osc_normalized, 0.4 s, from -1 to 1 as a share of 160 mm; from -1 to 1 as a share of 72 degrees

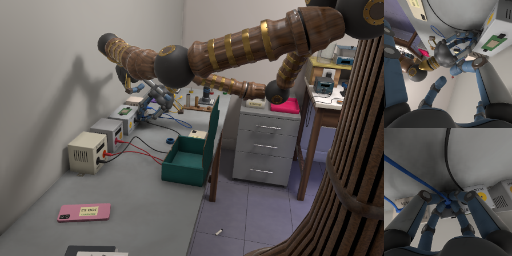R 762 -369 844, 64 14 -76, 56 60 58, 17, tips 0 -16 179, 17 0 180, 3 20 179, -20 -2 179. L 724 -281 1036, -25 -70 -66, 51 48 -71, 19, tips 0 20 163, 146 0 158, 0 -19 163, -146 0 157. Base. Camera 329 1040 1465, 13 -90 -42, -98 -17 5

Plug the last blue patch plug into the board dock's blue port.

[-0.009, -0.002, -0.010, 0.000, 0.000, 0.000, 0.85, 0.000, -0.043, 0.006, 0.010, -0.006, -0.004, 0.001, 0.006, 0.002, 0.000, 0.000, 0.000, 0.000, 0.000, 0.000, 0.000, 0.000, 0.000, 0.80, 0.000, 0.000, 0.000, 0.000, 0.000, 0.000, 0.000, 0.000, 0.000, 0.000, 0.000, 0.000, 0.000, 0.000, 0.000]
